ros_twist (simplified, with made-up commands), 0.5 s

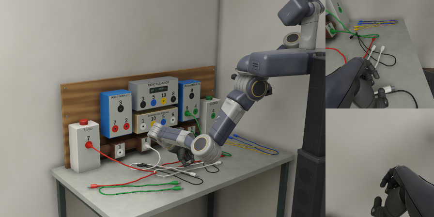R 496 -146 298, 33 -44 -84, 14 -85 50, 13, tips 17 27 106, 17 67 107, 6 43 74, -10 40 66, -21 39 59. L 326 339 52, -39 -32 -86, -65 76 1, 12, tips 17 -28 106, 17 -67 108, 6 -43 74, -10 -40 66, -21 -39 60. Base. Camera -1183 1070 769, 90 -35 -26, -36 -93 1

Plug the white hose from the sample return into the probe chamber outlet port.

right_twist: {linear: {x: 0.000, y: 0.000, z: 0.000}, angular: {x: 0.00, y: 0.00, z: 0.00}}
right_gripper: {position: 0.013}
right_thumb: {thumb_x: 0.000, thumb_y: 0.000, thumb_z: 0.000}
right_index: {index_x: 0.000, index_y: 0.000, index_z: 0.000}
right_middle: {middle_x: 0.000, middle_y: 0.000, middle_z: 0.000}
right_ring: {ring_x: 0.000, ring_y: 0.000, ring_z: 0.000}
right_little: {little_x: 0.000, little_y: 0.000, little_z: 0.000}
left_twist: {linear: {x: -0.024, y: 0.028, z: -0.006}, angular: {x: -0.03, y: -0.01, z: -0.21}}
left_gripper: {position: 0.012}
left_thumb: {thumb_x: 0.000, thumb_y: 0.000, thumb_z: 0.000}
left_index: {index_x: 0.000, index_y: 0.000, index_z: 0.000}
left_middle: {middle_x: 0.000, middle_y: 0.000, middle_z: 0.000}
left_ring: {ring_x: 0.000, ring_y: 0.000, ring_z: 0.000}
left_little: {little_x: 0.000, little_y: 0.000, little_z: 0.000}
cmd_vel: {linear: {x: 0.000, y: 0.000}, angular: {z: 0.000}}
